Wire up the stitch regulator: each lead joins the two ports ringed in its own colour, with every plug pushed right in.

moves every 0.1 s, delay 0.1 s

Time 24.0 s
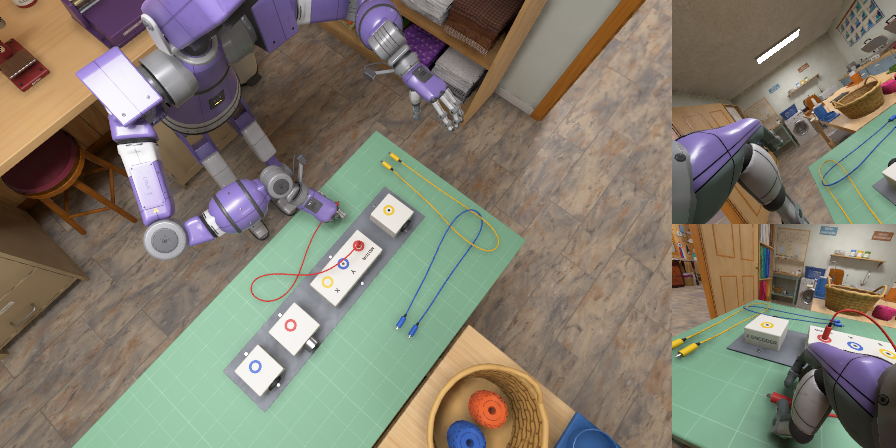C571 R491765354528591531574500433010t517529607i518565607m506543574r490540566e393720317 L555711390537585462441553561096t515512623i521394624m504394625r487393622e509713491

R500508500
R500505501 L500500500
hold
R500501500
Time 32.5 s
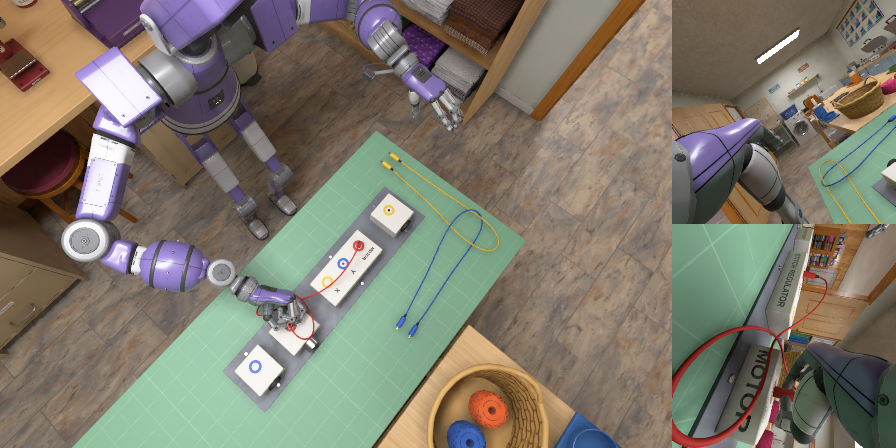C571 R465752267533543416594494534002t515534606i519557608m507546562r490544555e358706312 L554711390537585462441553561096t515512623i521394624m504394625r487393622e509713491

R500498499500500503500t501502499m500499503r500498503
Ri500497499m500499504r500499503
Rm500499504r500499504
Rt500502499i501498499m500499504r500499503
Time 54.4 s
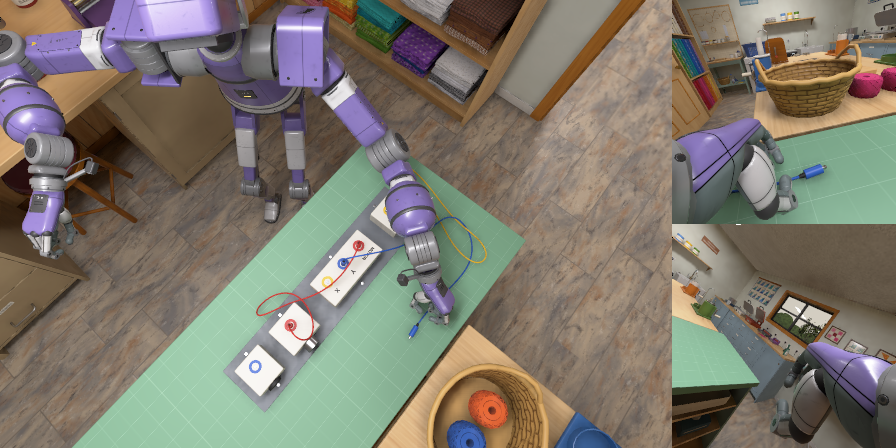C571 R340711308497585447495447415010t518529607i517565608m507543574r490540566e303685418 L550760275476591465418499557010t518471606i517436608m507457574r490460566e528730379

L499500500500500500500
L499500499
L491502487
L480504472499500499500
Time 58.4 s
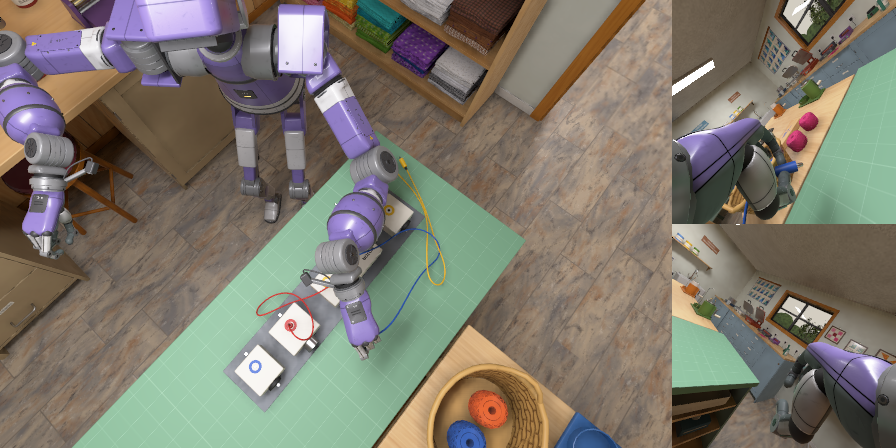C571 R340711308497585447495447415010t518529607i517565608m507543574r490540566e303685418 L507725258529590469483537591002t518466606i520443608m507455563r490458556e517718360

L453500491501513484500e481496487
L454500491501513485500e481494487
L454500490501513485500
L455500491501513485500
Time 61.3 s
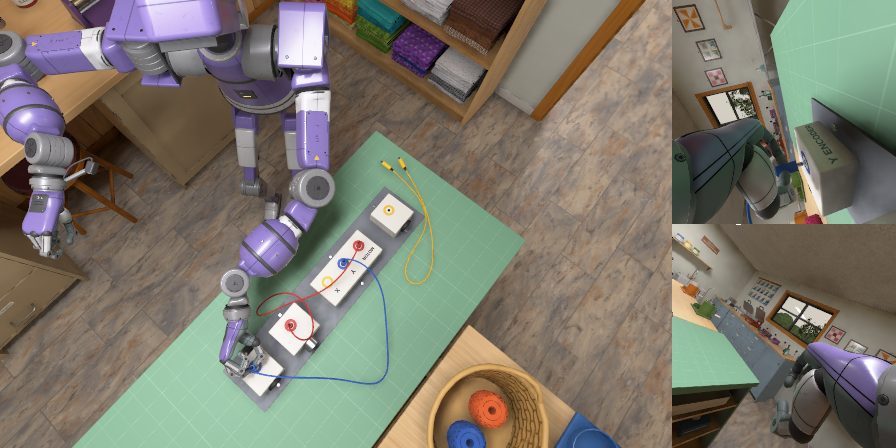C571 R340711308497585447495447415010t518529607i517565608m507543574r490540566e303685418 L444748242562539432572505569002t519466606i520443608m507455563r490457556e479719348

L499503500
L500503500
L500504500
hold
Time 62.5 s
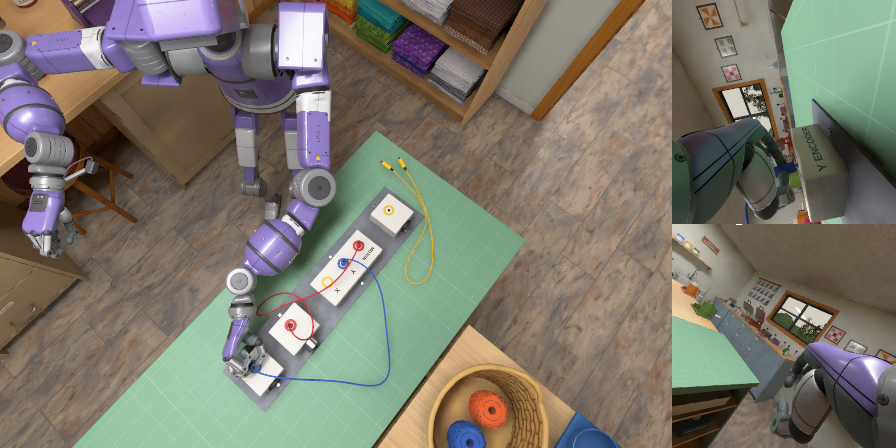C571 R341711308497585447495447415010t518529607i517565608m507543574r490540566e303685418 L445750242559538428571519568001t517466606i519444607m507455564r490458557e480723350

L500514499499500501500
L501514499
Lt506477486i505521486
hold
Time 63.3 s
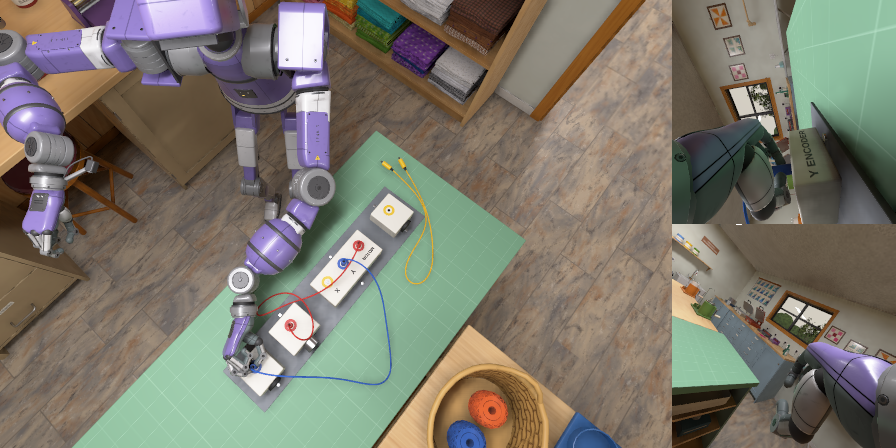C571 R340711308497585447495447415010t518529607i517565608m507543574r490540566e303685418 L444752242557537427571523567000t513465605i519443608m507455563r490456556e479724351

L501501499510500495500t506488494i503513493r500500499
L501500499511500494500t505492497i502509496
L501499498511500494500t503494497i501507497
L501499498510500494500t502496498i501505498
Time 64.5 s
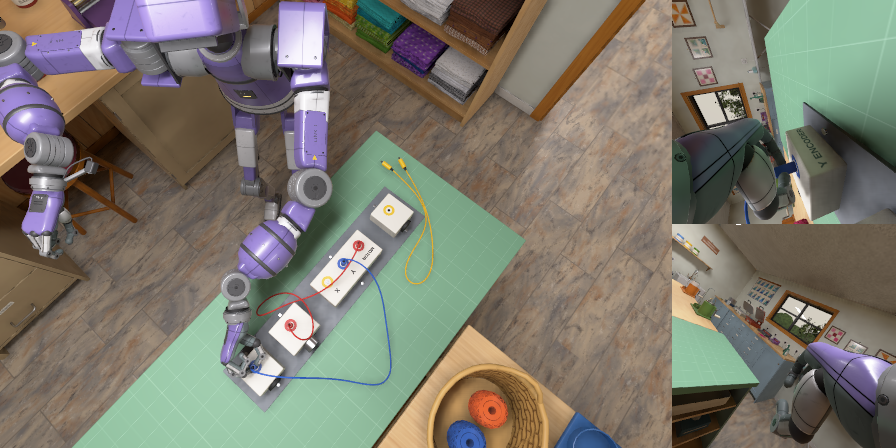C571 R340711308497585447495447415010t518529607i517565608m507543574r490540566e303685418 L444751242562546436572500569003t517467607i519442608m507456565r490458558e477718348

L499500501502500502500t500502500i500498500
L496499504505500504500t500503500i500497499
L492497509508500507500t500505500i499494499m500501502r500500502
L485490517511500510500t500503500m500501505r500501505
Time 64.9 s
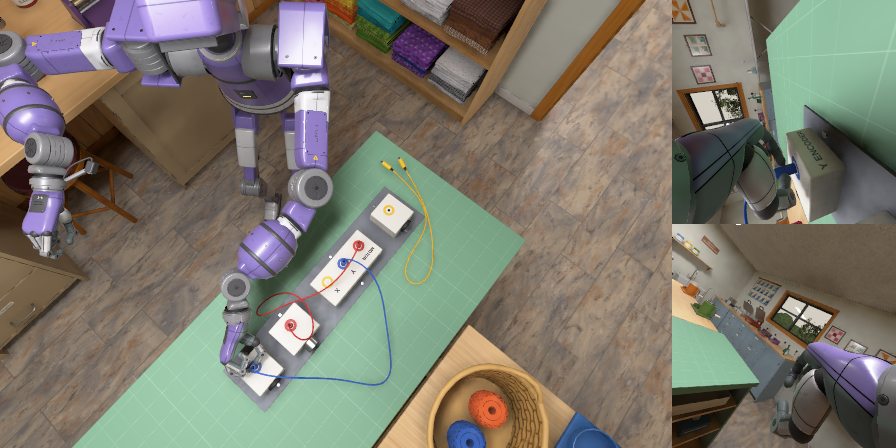C571 R340711308497585447495447415010t518529607i517565608m507543574r490540566e303685418 L443751243560551438572499569007t517470607i519439608m507455563r490457556e477718348

L479481522512500513500t500501499i499497500m500500506r500503506
L483469518507497515500m500500506r500502507e509490496
L491461510502494517500m500500506r500501505
L497456505499492518500t500499500
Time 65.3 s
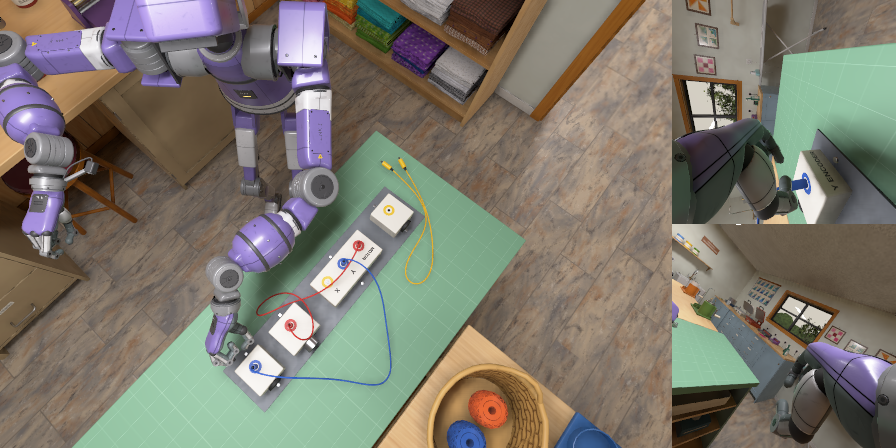C571 R340711308497585447495447415010t518529607i517565608m507543574r490540566e303685418 L436743251549569447570505571011t517472606i518435608m507456570r490460563e480715347

L497455504498491519500r500500502
L497456504498491519500
L497458504498492518500
L498474502499495511500m500500501
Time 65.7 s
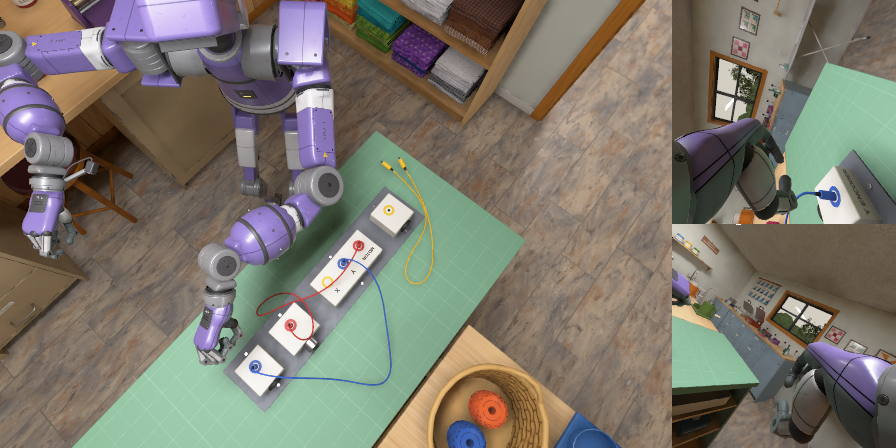C571 R340711308497585447495447415010t518529607i517565608m507543574r490540566e303685418 L434724253535579450557525578010t517471606i518435608m507456573r490460566e483712346

L499490500
hold
hold
hold
hold
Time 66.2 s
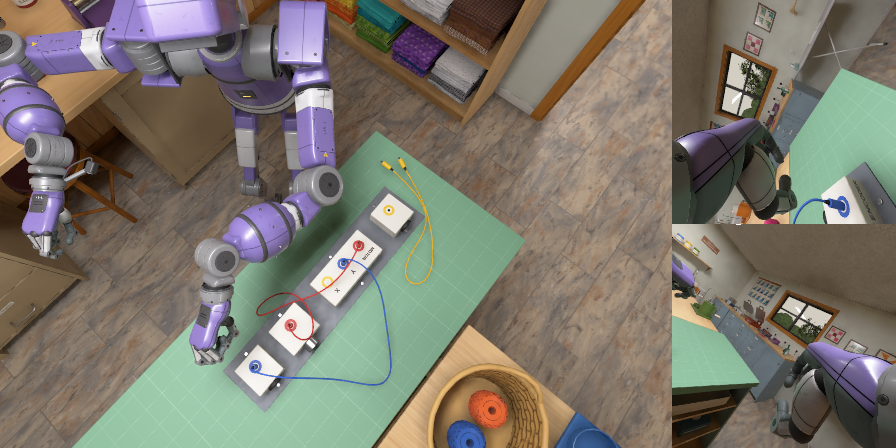C571 R340711308497585447495447415010t518529607i517565608m507543574r490540566e303685418 L434720253532581450553529580010t517471606i518435608m507456574r490460566e483711345

B500500502
B499499507
B499498516
B498498525
B497497533
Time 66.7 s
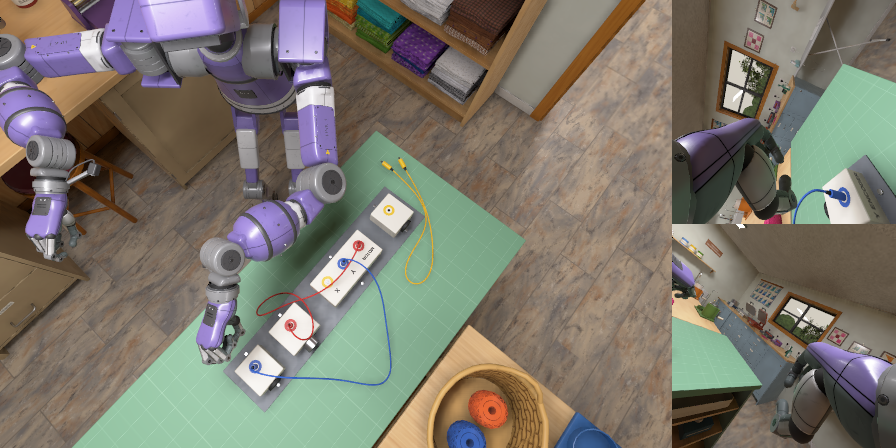C571 R344711305498585447497447415010t518529607i517565608m507543574r490540566e303685416 L439720254533581451551529581010t517471606i518435608m507456574r490460566e484711347

B496496541
B496495548
B496495555
L500500500 B495494562
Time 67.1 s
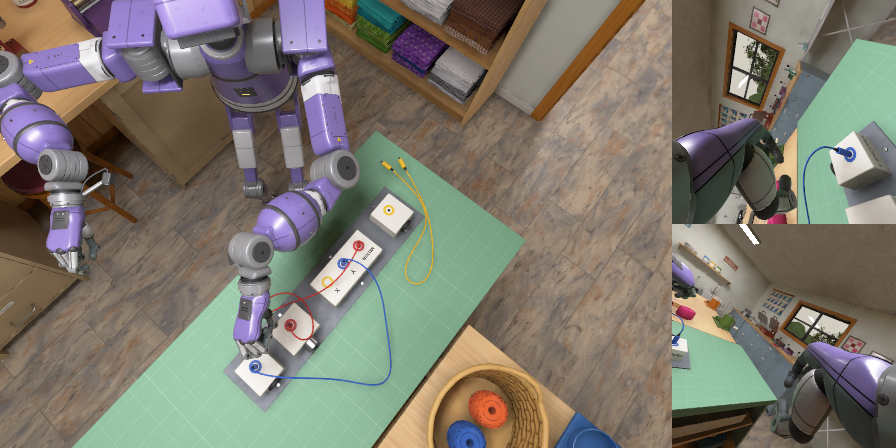C571 R359711298505585447508447416010t518529607i517565608m507543574r490540566e305685403 L459720258539581455541529587010t517471606i518435608m507456574r490460566e493711355

B495494568
B495493572
B494493577
B493492581
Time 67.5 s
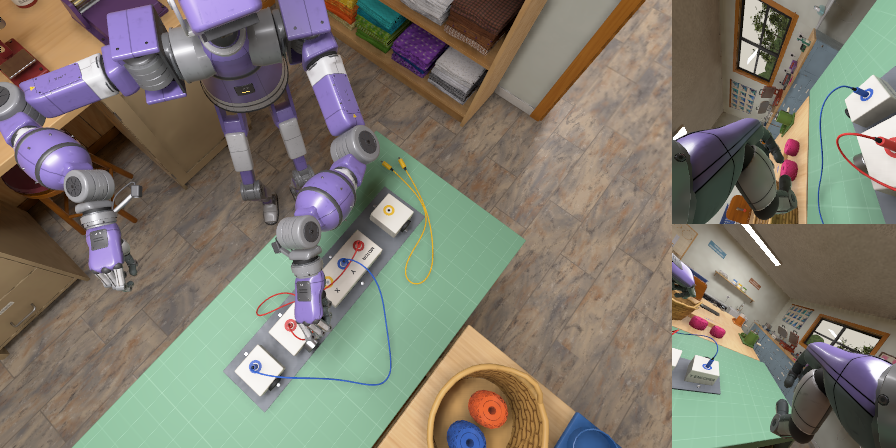C571 R385711288515585449524447419010t518529607i517565608m507543574r490540566e311685382 L492720269547581464523529593010t517471606i518435608m507456574r490460566e505711370

B493492585
B493491587
B494491587
B494492586
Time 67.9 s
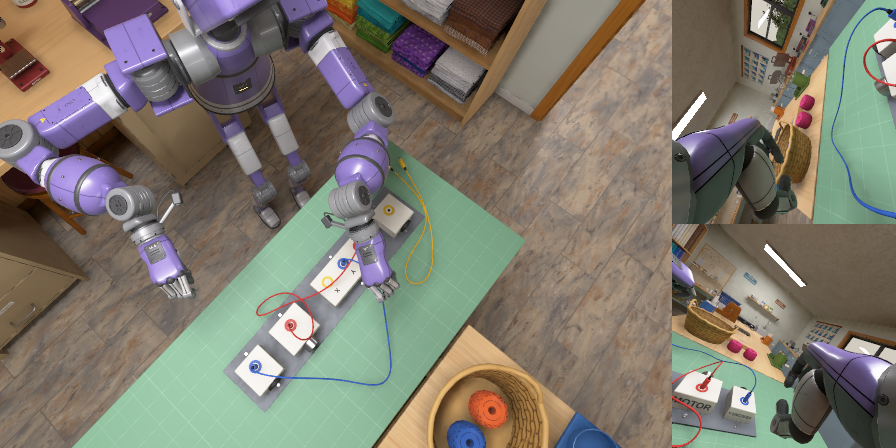C571 R419711285527585454543447427010t518529607i517565608m507543574r490540566e324685358 L527720292554581476499529596010t517471606i518435608m507456574r490460566e515711393

B494492588
B493492587
B493492583
B494492578
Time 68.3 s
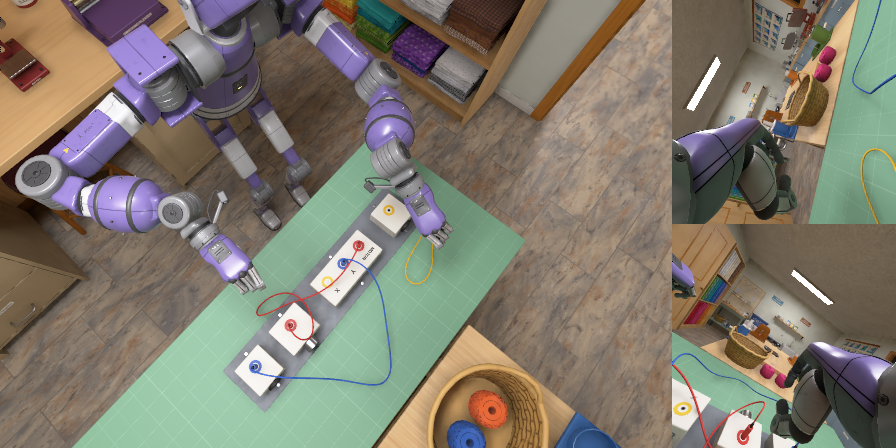C571 R454711290537585462560447440010t518529607i517565608m507543574r490540566e344685337 L557720323558581491475529593010t517471606i518435608m507456574r490460566e521711418

B494492576
B494493571
B495494566
B496495559
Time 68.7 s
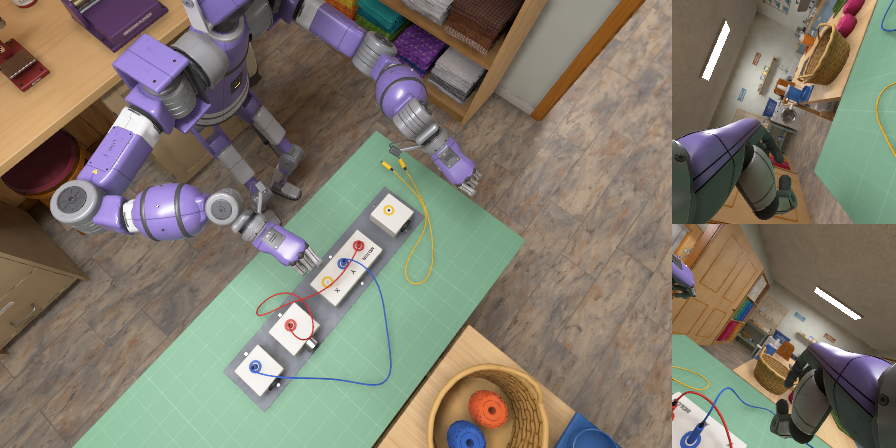C571 R482711301545585471571447454010t518529607i517565608m507543574r490540566e365685323 L575720356559581503456529585010t517471606i518435608m507456574r490460566e519711441

B496495553
B496496546
B497496539
B497497530
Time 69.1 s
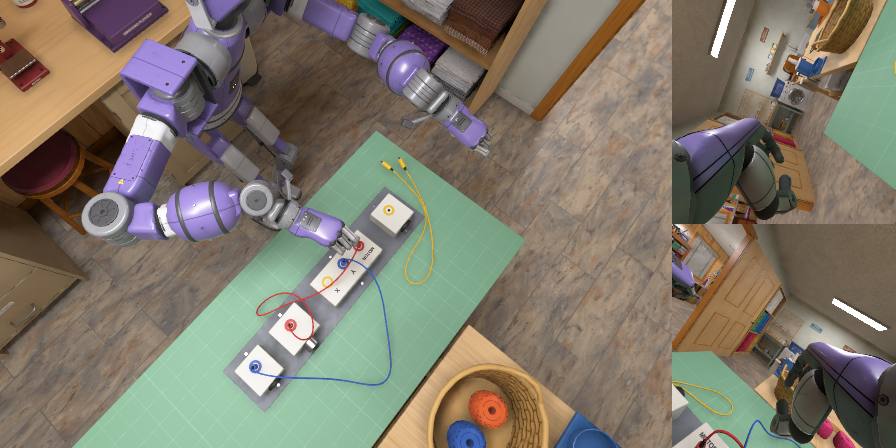C571 R500711312548585478577447465010t518529607i517565608m507543574r490540566e382685316 L584720380558581512444529578010t517471606i518435608m507456574r490460566e516711457

B498498523
B499499514
hold
hold
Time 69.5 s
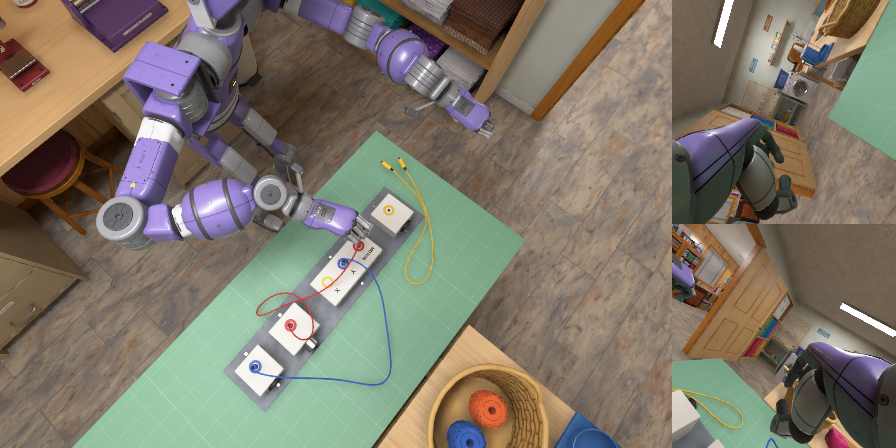C571 R506711317549585481579447470010t518529607i517565608m507543574r490540566e390685314 L586720390557581515440529574010t517471606i518435608m507456574r490460566e513711464

hold
hold
hold
R508507512502494503500 L495498520496498501500
R515513524503487507500 L490496539492496501500
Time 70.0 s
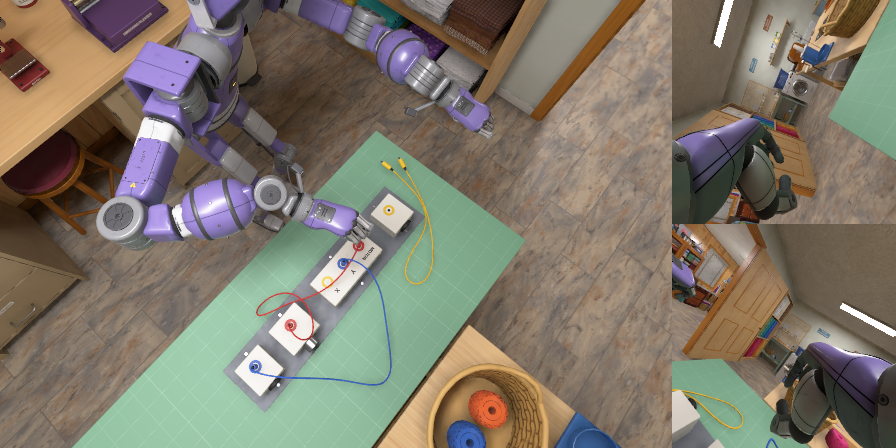C571 R506711317550585481579447470010t518529607i517565608m507543574r490540566e390685314 L586720389557581515440528575010t517471606i518435608m507456574r490460566e513711464

R519517532504483509500 L488495551490495502500
R519516532504484509500 L488495550490496502500
R519517531504484509500 L487494551490495502500
R519516530504484508500 L487495550490495502500
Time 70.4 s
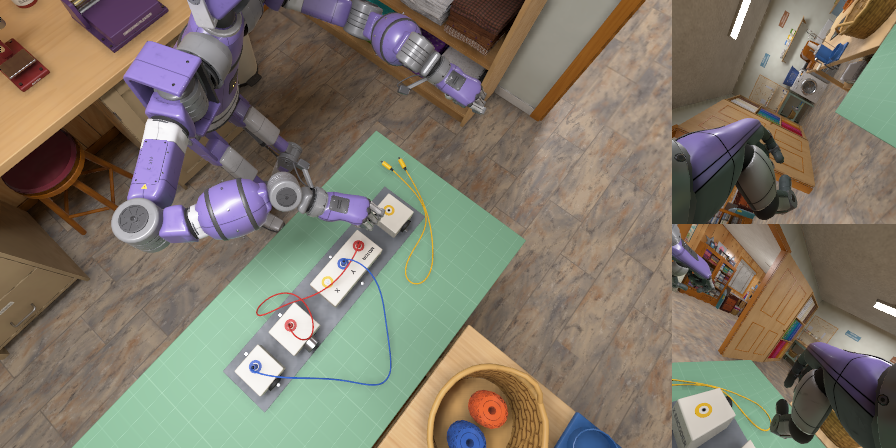C571 R513718329542591495589458485010t518529607i517565608m507543574r490540566e398686313 L581718407555583508435536567010t517471606i518435608m507456574r490460566e512718481

R519516530504483508500 L487494550490495502500
R518517531504483508500e532497501 L487495550490495503500e486505548
R518516531504484508500 L488495549490495503500
R518516530504484509500 L488495550490495502500
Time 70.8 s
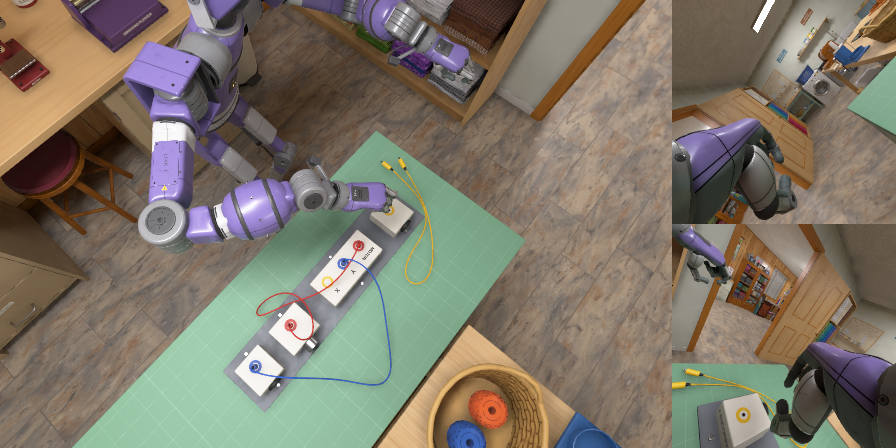C571 R520725342530595509595469505010t518529607i517565608m507543574r490540566e411686313 L576716427553585500430544556010t517471606i518435608m507456574r490460566e507722501

R519518531504484509500 L487495551490495502500
R519518531504484509500 L487494550490495502500
R519518531504484509500 L487495550490495502500
R519517531504483508500 L487495550490495502500
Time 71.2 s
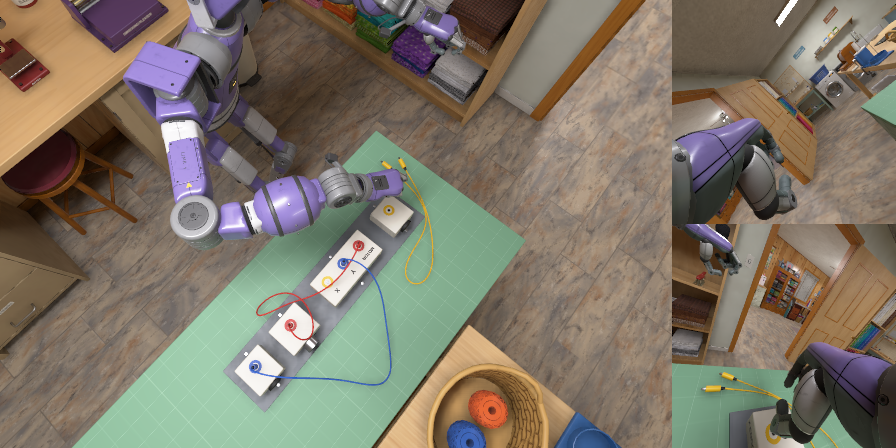C571 R527732355515597519595480525010t518529607i517565608m507543574r490540566e427687315 L570714447551586491425549545010t517471606i518435608m507456574r490460566e498723520

R519518530504484508500 L488495549490496502500
R518519530504484508500 L489495546491496502500
R517522528503484508500e541512524 L493497528
R516525527503483509500 L497499511498499501500
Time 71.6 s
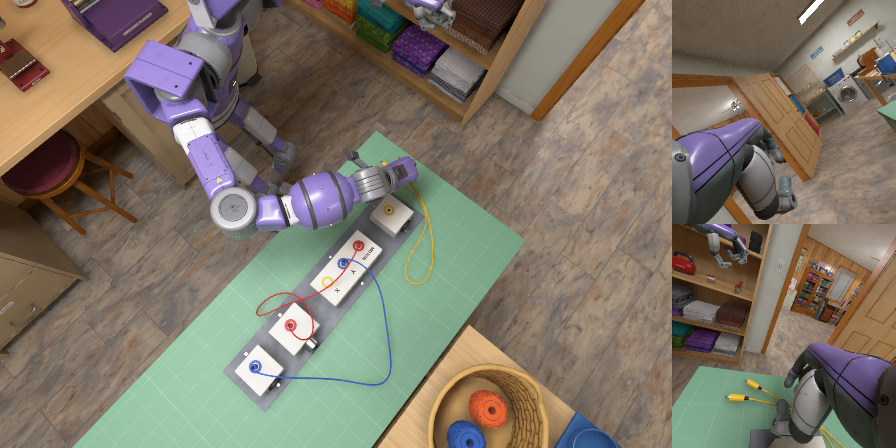C571 R534739368498597526588490546010t518529607i517565608m507543574r490540566e444692322 L565711466550585482422553533010t517471606i518435608m507456574r490460566e483717539

R515529523504484509500 L500500501
R513532519504484508500
R509535514504484508500
R506535509503485507500
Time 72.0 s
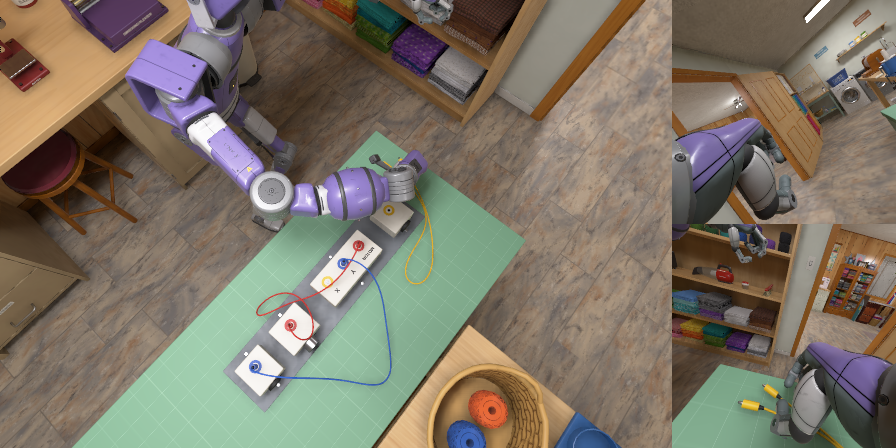C571 R539751378479593529576497565010t518529607i517565608m507543574r490540566e460699336 L564711469549585480421553531010t517471606i518435608m507456574r490460566e480716541

R503524503502491505500
R501509500
hold
hold
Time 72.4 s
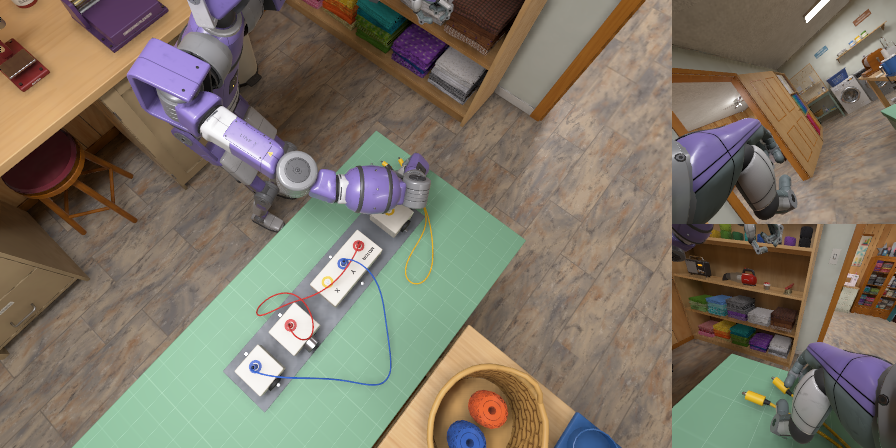C571 R540760381468590528565500576010t518529607i517565608m507543574r490540566e470705350 L564711469549585481421553531010t517471606i518435608m507456574r490460566e480716541

hold
hold
hold
R500500499
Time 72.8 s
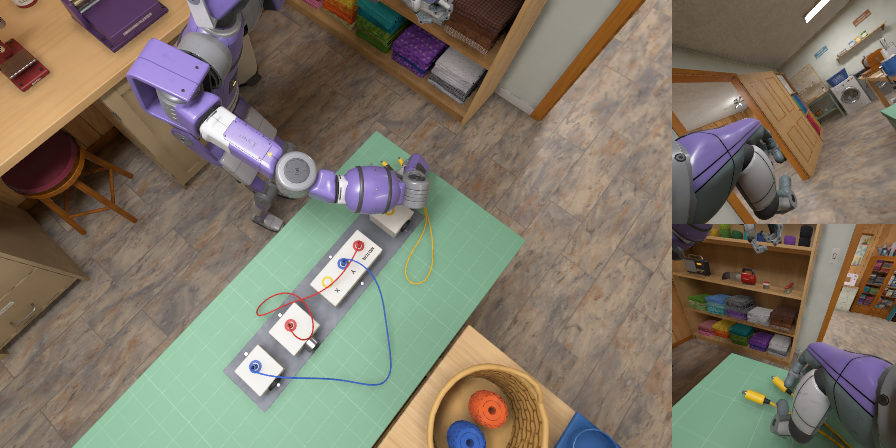C571 R540760380468591528566500575010t518529607i517565608m507543574r490540566e470705350 L564711469549585481421553531010t517471606i518435608m507456574r490460566e480716541

hold
hold
hold
R493503506504500496500
R485506513508500492500
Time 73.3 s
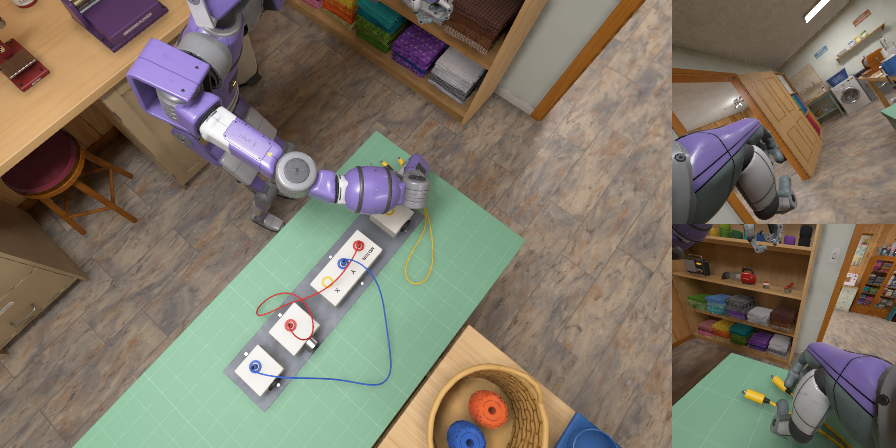C571 R540760380468591528566500575010t518529607i517565608m507543574r490540566e470705350 L564711469549585481421553531010t517471606i518435608m507456574r490460566e480716541

R480507514511500490500e470517470
R482506514511500491500
R488509509507500495500
R495512504
